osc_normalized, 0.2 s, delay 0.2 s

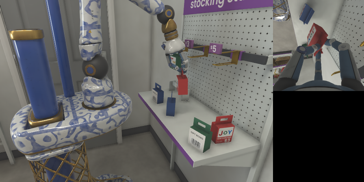R 432 -117 256, 28 -16 -95, 80 -51 32, 20, tips 0 -2 144, 23 12 147, -23 13 147. Base. Camera -79 -716 461, 39 84 -38, 90 -43 -2

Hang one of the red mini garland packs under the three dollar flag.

[0.075, 0.061, 0.114, -0.005, -0.004, 0.155, 0.75, 0.000, 0.000, 0.000, 0.000, 0.000, 0.000, 0.000, 0.000, 0.000, 0.000, 0.000, 0.000]
